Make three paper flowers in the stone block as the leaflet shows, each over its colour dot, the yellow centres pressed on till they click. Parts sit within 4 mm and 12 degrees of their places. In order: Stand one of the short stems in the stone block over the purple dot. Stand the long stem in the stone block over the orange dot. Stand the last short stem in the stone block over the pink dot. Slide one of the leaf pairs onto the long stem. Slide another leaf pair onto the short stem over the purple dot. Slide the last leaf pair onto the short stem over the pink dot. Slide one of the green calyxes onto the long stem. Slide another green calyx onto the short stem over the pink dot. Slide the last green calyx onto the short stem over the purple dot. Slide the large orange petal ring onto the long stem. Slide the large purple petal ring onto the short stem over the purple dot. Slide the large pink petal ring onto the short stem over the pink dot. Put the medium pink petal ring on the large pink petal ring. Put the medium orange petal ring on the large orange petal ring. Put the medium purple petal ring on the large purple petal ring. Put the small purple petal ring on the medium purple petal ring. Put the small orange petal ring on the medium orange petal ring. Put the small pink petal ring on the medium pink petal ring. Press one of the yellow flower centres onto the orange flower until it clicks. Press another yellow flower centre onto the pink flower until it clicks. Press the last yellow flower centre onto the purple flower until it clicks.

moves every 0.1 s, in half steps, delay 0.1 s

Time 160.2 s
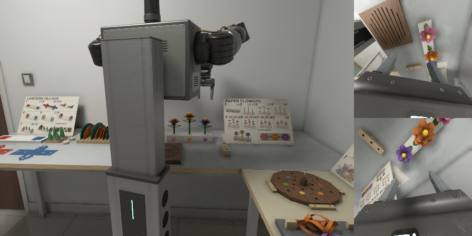C514 R546547582500600500416500555080e580458534 L492541555517598489555500584080e426450581

R503470515
R501484510
R502494505
hold
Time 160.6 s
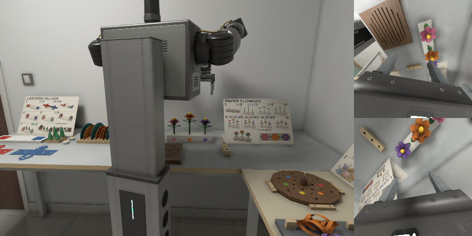C514 R547542585500600500416500555080e576454534 L492541555517598489555500584080e426450581

hold
hold
hold
hold
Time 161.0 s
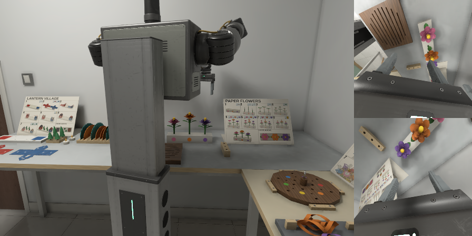C514 R547542585500600500416500555080e576454534 L492541555517598489555500584080e426450581

hold
hold
hold
hold
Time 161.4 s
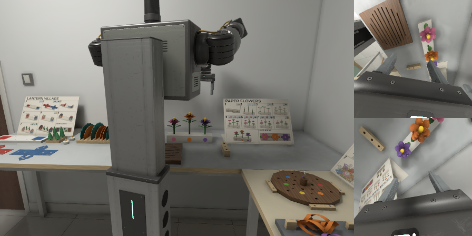C514 R547542585500600500416500555080e576454534 L492541555517598489555500584080e426450581

done
